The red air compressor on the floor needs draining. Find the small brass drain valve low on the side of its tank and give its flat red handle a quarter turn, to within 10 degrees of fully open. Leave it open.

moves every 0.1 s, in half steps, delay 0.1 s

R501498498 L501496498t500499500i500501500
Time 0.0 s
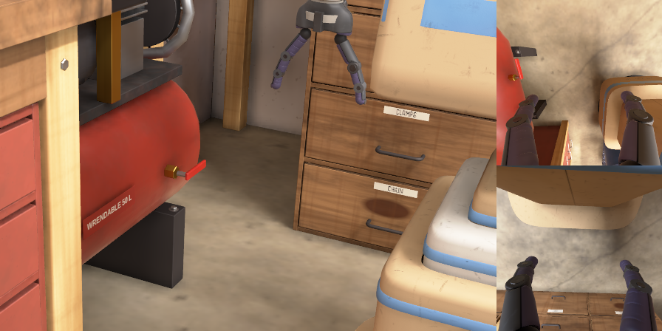C522 R619615525500600500408500539126t500426646i500574647e668532521 L538600581500600500592500461126t500575646i500426647e494508560

L496504503504502502500t500488500i500512500
L489514508511508505500
L479528514517514511500t500489500i500511500
L471538521524516514500t500493500i500511500
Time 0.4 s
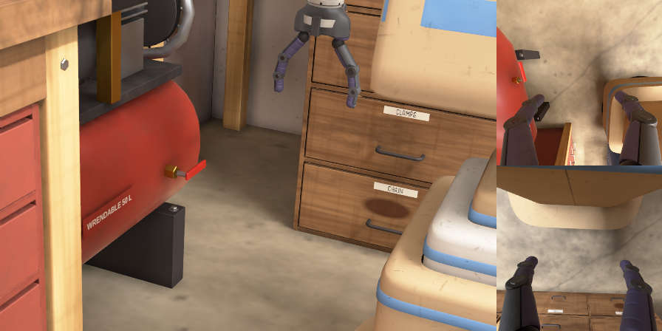C522 R619615525500600500408500539126t500426646i500574647e668532521 L536603583497600506590506456108t500562646i500438647e495509561

L464546527527518518500t500494500i500511500e502534505
L461550529527518518500t500495500i500511500e503544504
L457554532528516521500t500494500i500511500e500546504
L455556536527512522500t500493500i500504500e506552505
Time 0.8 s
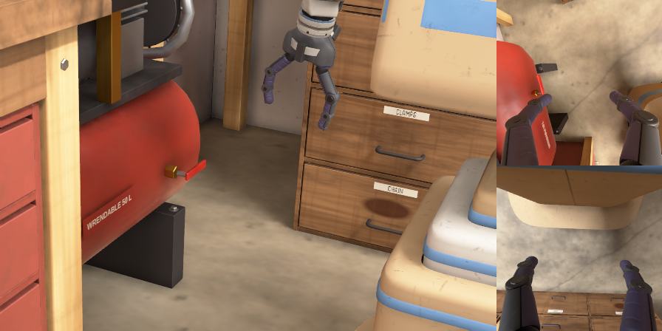C522 R619615525500600500408500539126t500426646i500574647e668532521 L527614590486596525582525449087t500555646i500451647e495516562

L453558537526510524500t500492500i500504500e516554508
L452558534525508526500t500492500i500504500
L449560535526506529500t500501500i500505500
L452556534523502530500t500493500i500519498
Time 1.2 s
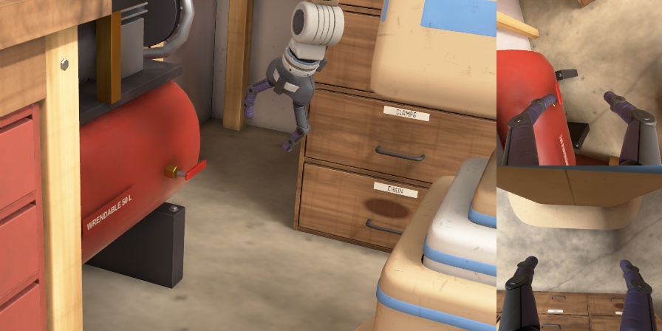C522 R619615525500600500408500539126t500426646i500574647e668532521 L517627599471586541572548451074t500547647i500456647e499526564

L451554531521496530500t500498500i500501500
L454550529520492532500
L457546523518490531500t500500499
L463540520516488530500
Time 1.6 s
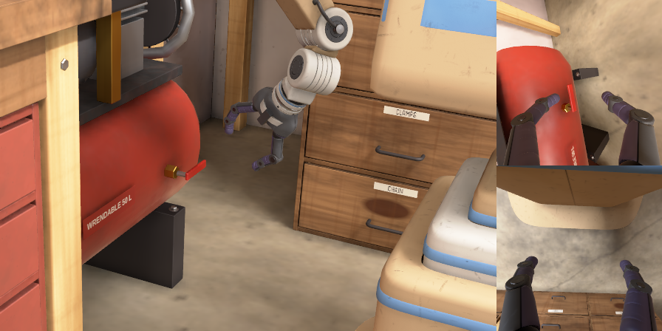C522 R619615525500600500408500539126t500426646i500574647e668532521 L507638605451572550561569461069t500544646i500459647e512539568

L466534514514484530500
L471530508513480529500
L479522503510480525500
L485514499507482521500
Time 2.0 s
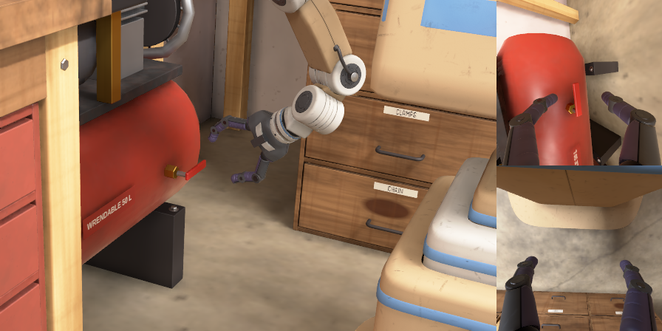C522 R619615525500600500408500539126t500426646i500574647e668532521 L500644608433556548550583474070t500544646i500458647e527554566

L490506497505486516500
L493502496504492511500
L496498496504496506500
hold
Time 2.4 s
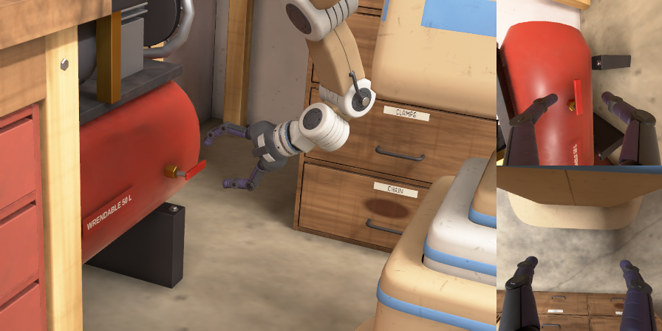C522 R619615525500600500408500539126t500426646i500574647e668532521 L498646607425548545544587480070t500544646i500458647e534561563

L501496498502498501500
L501496498
hold
hold
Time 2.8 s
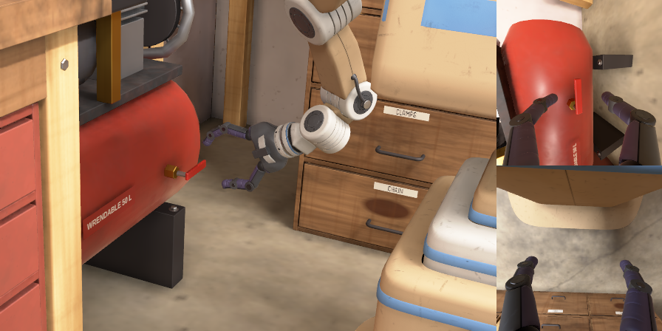C522 R619615525500600500408500539126t500426646i500574647e668532521 L498646607424548544544587481070t500544646i500458647e535561563

hold
hold
hold
L499490497
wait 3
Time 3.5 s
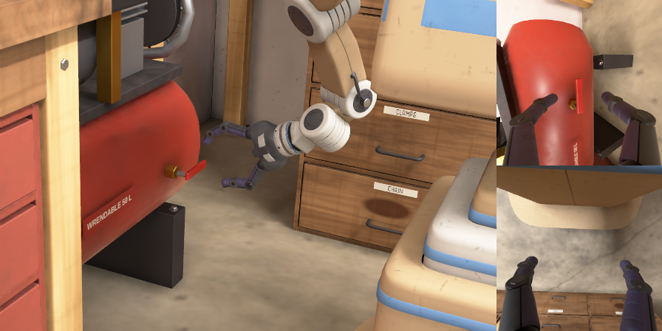C522 R619615525500600500408500539126t500426646i500574647e668532521 L498645607424548544545587481070t500544646i500458647e534561563

L484504505t500490501i500509500
L467512513t500488501i500512500
L465512516t500488500i500512499
L473510513t500488500i500513500
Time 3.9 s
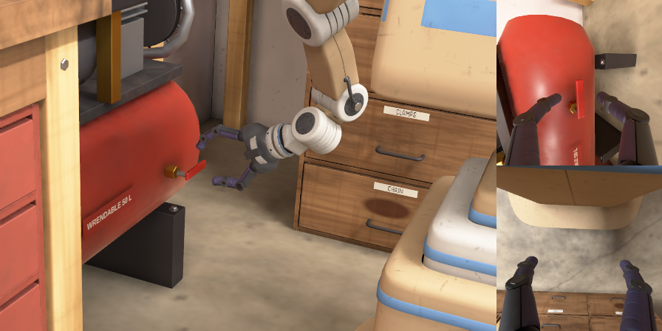C522 R619615525500600500408500539126t500426646i500574647e668532521 L492648610424548544544588481046t500531646i500469647e534562562

L482506509t500487500i500512500
L491502504t500488500i500512500
Lt500495500i500509500
L498496499t500495498i500507498
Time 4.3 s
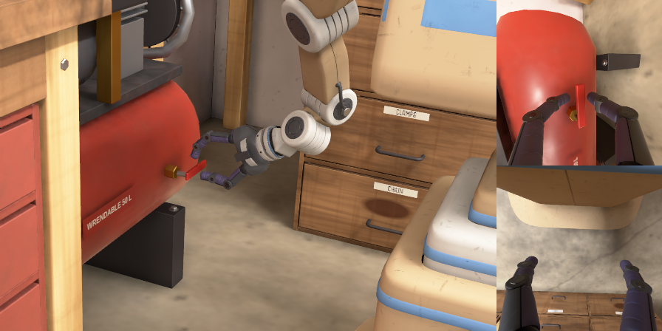C522 R619615525500600500408500539126t500426646i500574647e668532521 L490650611424548544544588481021t500519646i500481647e534564561

Lt500496500i500504500
Lt500496499i500505498
Lt500492497i500511496
Lt500488495i500517493
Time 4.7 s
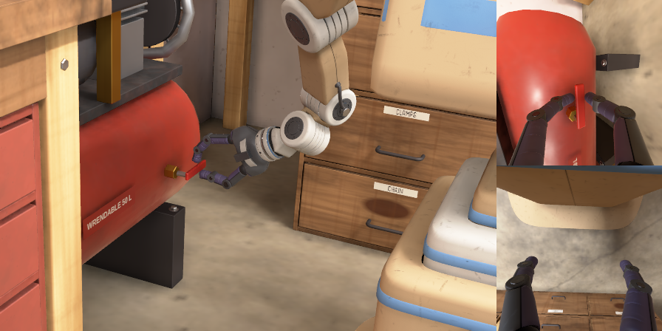C522 R619615525500600500408500539126t500426646i500574647e668532521 L490650611424548544545587481012t500516645i500487645e534564561

Lt500488495i500515494
Lt500487495i500515494
L499492497503502499500
L499488497513502496500
L497482496525500490500t500489496i500512495
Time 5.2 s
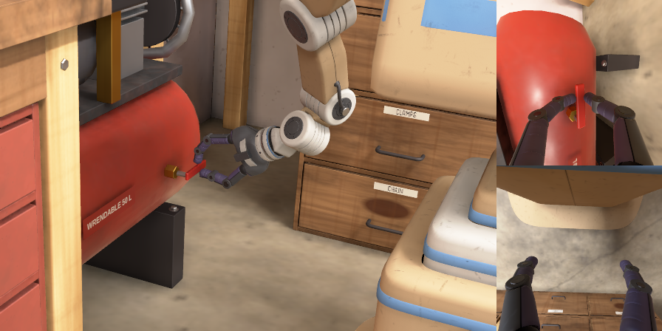C522 R619615525500600500408500539126t500426646i500574647e668532521 L491649611426548548547587485003t500511644i500492644e532563562

L494482495532498485500t500497500i500505499
L495480493538500483500t500495499i500504499
L493478492539500484500t500493498i500506498
L493478492538500486500t500495498i500502499
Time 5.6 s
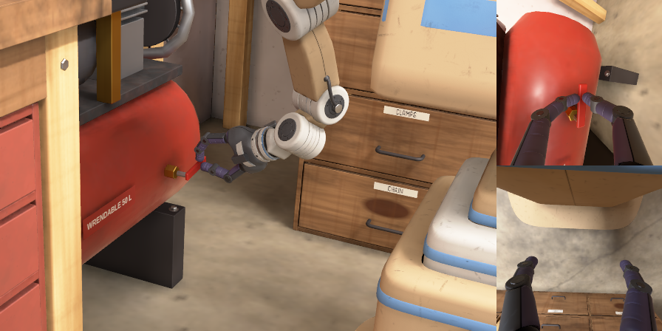C522 R619615525500600500408500539126t500426646i500574647e668532521 L491646610431544558556583504003t500513645i500494644e524560562

L493480492541498485500t500497499i500499501
L491482491539498484500t500498499i500497501
L491482491539500484500t500499500i500496502
L490480488541500485500i500496501
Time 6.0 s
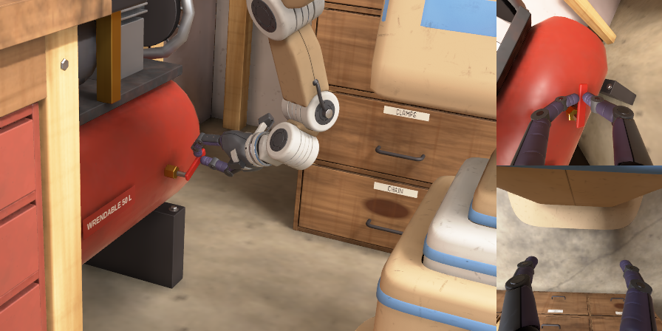C522 R619615525500600500408500539126t500426646i500574647e668532521 L490643609435535568565571525006t500514646i500491645e519560560

L490482488541500485500t500500501i500495502
L490484488539498484500
L492486489533498487500
Lt500497499
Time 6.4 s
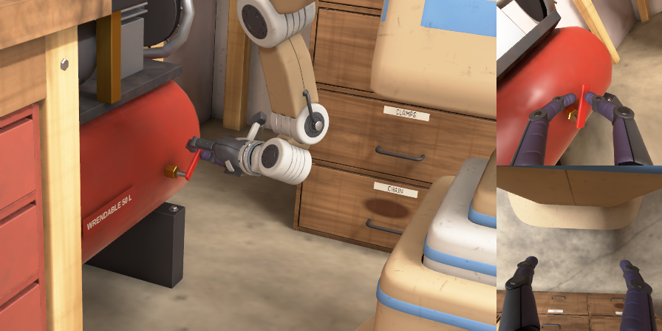C522 R619615525500600500408500539126t500426646i500574647e668532521 L489641607438523575572555542014t500517647i500487646e517563557

L496492500507500499500
Lt500496498
Lt500495498
L501496498500500500500
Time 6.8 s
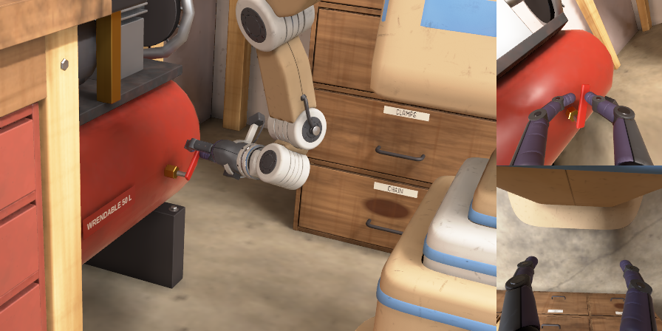C522 R619615525500600500408500539126t500426646i500574647e668532521 L489641606439522576573553543013t500516646i500487646e517564557

hold
Lt500496499
hold
Lt500496499
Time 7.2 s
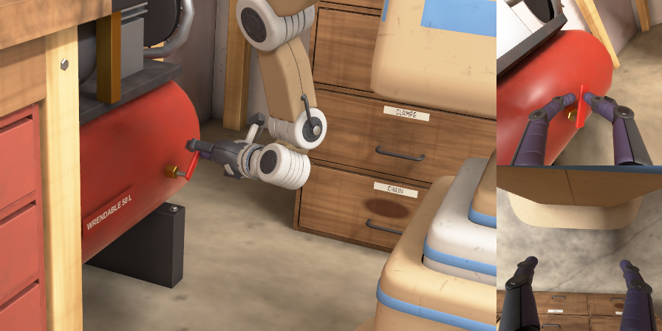C522 R619615525500600500408500539126t500426646i500574647e668532521 L489641606439522576573553543011t500514646i500487646e517564557

L498496499499498502500t500506499i500491500
L503496499496494503500t500511499i500488500
L506496501493488505500t500512499
L511500505487480507500t500508500
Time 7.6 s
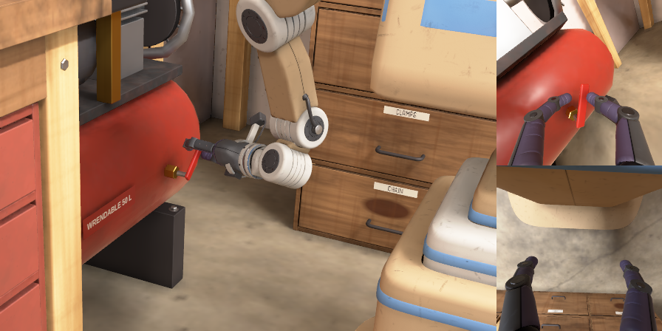C522 R619615525500600500408500539126t500426646i500574647e668532521 L489641607435523573570556545030t500524645i500477647e517564556

L507502508484474510500t500502501
L504504509483472512500
L497502510483474512500
L494500508485478508500
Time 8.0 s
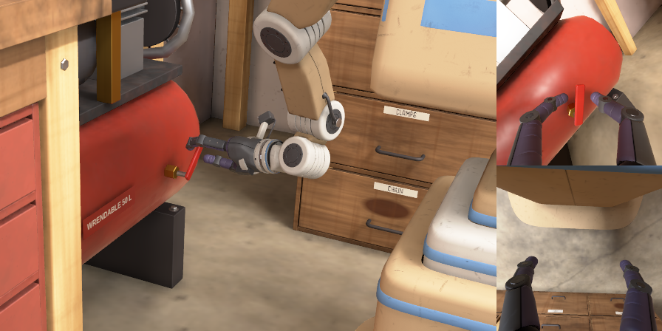C522 R619615525500600500408500539126t500426646i500574647e668532521 L489642608421525557556566549035t500526646i500475647e526568556

L492498507487482507500
L496496504493488505500
L499496502496494503500
hold
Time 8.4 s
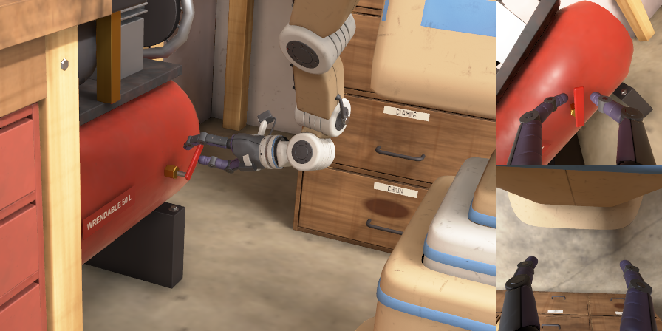C522 R619615525500600500408500539126t500426646i500574647e668532521 L488643609415525547549572550035t500526646i500475647e534571555

hold
hold
L499494497t500498500i500502500
Lt500491500i500509500
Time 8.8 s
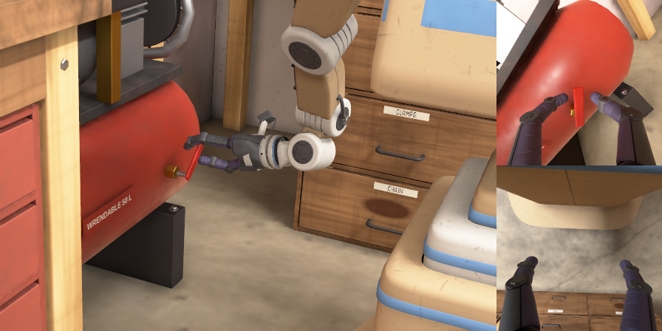C522 R619615525500600500408500539126t500426646i500574647e668532521 L488643609415525547549572550032t500525646i500476647e534571555

Lt500496499i500506498
Lt500495500i500505500
Lt500496500i500504500
hold
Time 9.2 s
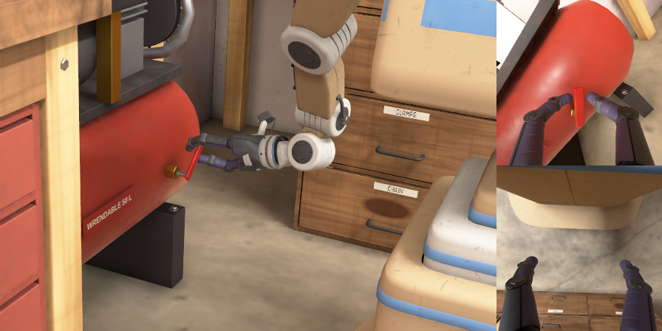C522 R619615525500600500408500539126t500426646i500574647e668532521 L488643610415525547549572550020t500518646i500482646e534571555

Lt500496500i500504500
Lt500497499i500505499
Lt500499500i500500501
Lt500498499i500503499
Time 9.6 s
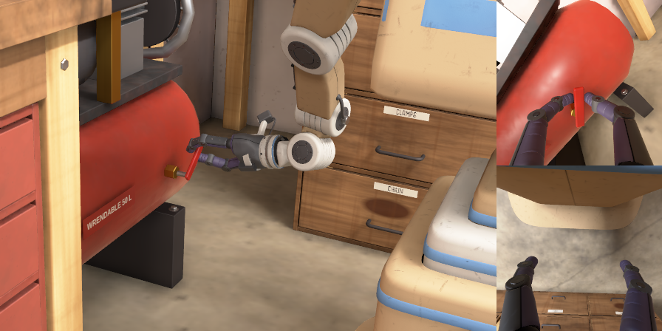C522 R619615525500600500408500539126t500426646i500574647e668532521 L488643610415525547549572550013t500515645i500486646e534571555

Lt500493498i500509497
Lt500490496i500514494
Lt500492497i500512495
Li500510496
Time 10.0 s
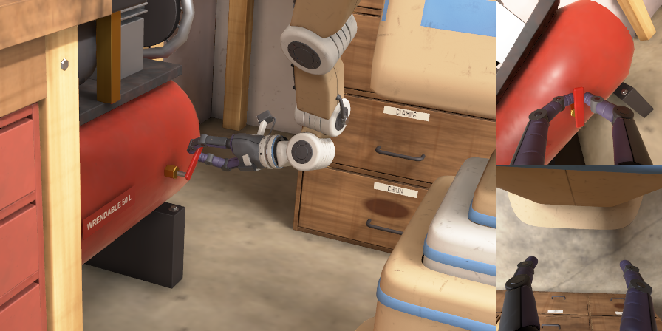C522 R619615525500600500408500539126t500426646i500574647e668532521 L488643610415525547549572550008t500513645i500489645e533571555

Lt500494498i500507497
Lt500495499i500505498
Lt500496499i500504499
Lt500497499i500503499
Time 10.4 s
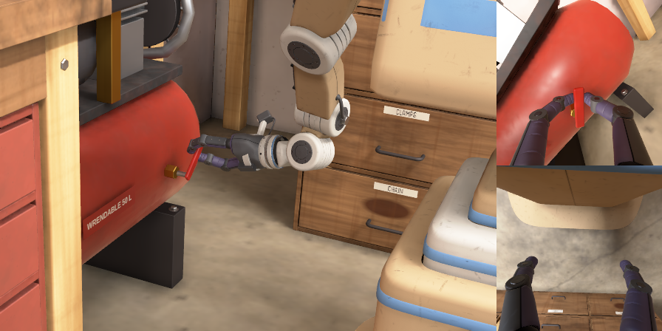C522 R619615525500600500408500539126t500426646i500574647e668532521 L488643610415525547549572550009t500513646i500488646e533571555

Lt500498499i500502499
Lt500499500i500501500
Li500500499
Lt500499500i500499500
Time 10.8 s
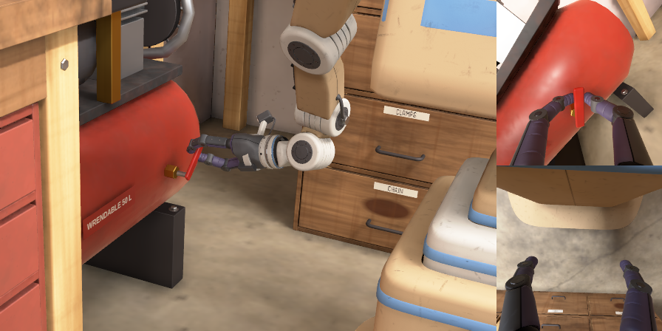C522 R619615525500600500408500539126t500426646i500574647e668532521 L488643610415525547549572550010t500514646i500487646e533571555

L501492494508500497500
L498488490520500492500
L496486489528500489500t500499499
L496484487531500487500t500498499
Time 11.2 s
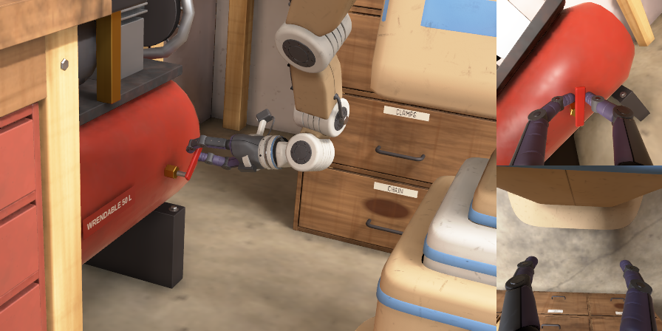C522 R619615525500600500408500539126t500426646i500574647e668532521 L488642609417524550552563557013t500516647i500486646e530570555

L494486486531500487500
L494486486534500486500t500498499
L494488486533500487500t500497499
L496490487525500490500
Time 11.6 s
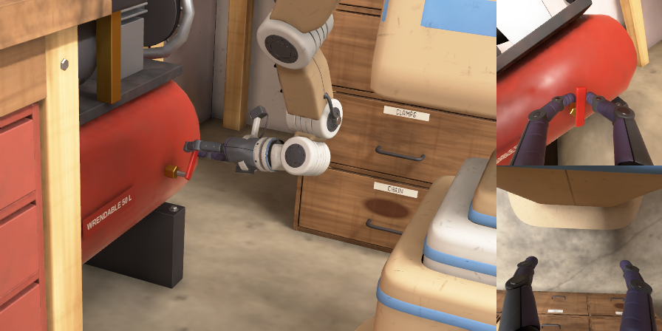C522 R619615525500600500408500539126t500426646i500574647e668532521 L487640606419520555558542570014t500517647i500486646e523569554

L497492492t500496499
hold
Lt500495498
L500494496505500498500
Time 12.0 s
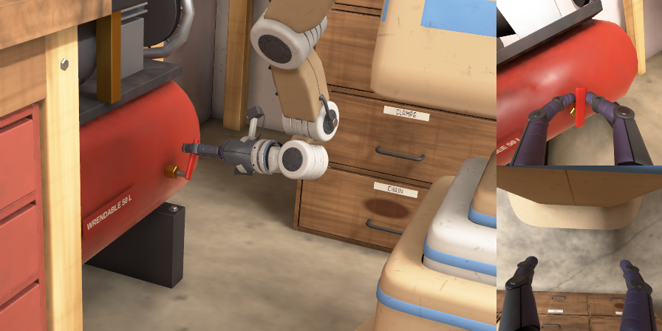C522 R619615525500600500408500539126t500426646i500574647e668532521 L486640606419519556559538572013t500516647i500486646e522569554

L498492490517500493500
L496492487526500488500t500495499
L495492484531500487500
L494494481534500486500
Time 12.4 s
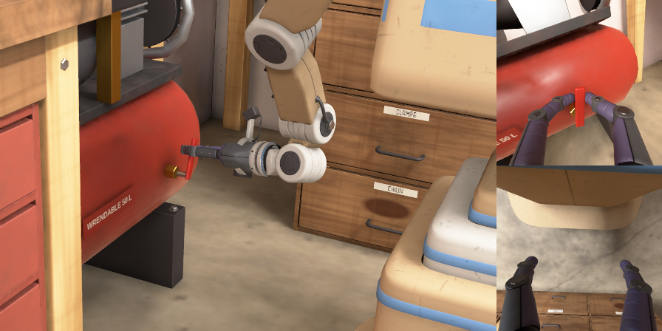C522 R619615525500600500408500539126t500426646i500574647e668532521 L486639604421516559561522576012t500515646i500486646e519569552

L494494481537500485500
L493496483536500487500
L495496484533500487500t500496498
L496498487525500490500
